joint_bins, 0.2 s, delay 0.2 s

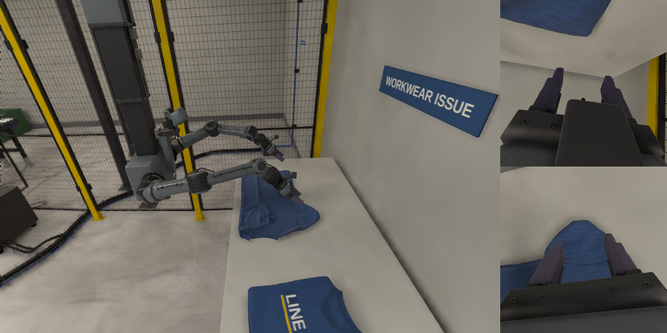R joints 115 28 -119 55 -50 2 -53, 807 -328 946, 72 -7 -70, -9 -100 0, 60. L joints 113 16 -120 54 -45 4 -49, 818 178 923, 72 -6 -69, 9 100 0, 59. Torso joints 169. Base. Camera 502 -1300 1713, 5 87 -49, 100 -9 -5

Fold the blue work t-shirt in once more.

131 137 128 135 126 124 129 163 126 119 129 119 128 132 126 159 128 128 128 133
